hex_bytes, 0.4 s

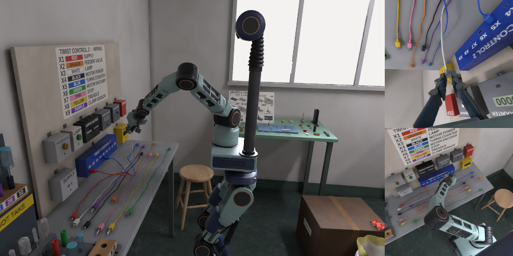R -357 528 1603, -41 64 64, -84 -1 -54, 15. Base. Camera 744, 1 30 95, 100 -2 0

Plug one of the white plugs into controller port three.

AF9AB16C05498025BEFFF800800800
